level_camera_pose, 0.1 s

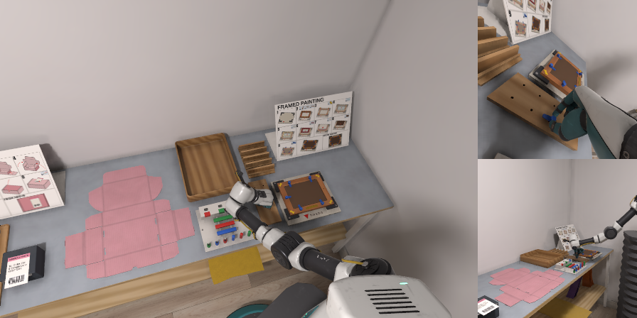R 182 1249 632, 7 100 2, 96 -7 28, 2, tips 15 33 124, 16 56 126, 7 44 70, -10 40 63, -21 39 57. Base. Camera 1292, 5 82 57, 100 -6 0
R546812408507600502596493528002t500500500i500500500m500500500r500500500l500500500 B500500500

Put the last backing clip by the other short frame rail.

R550807409505600502593495535000t501511497i502488496m500500497r500500497l500500498
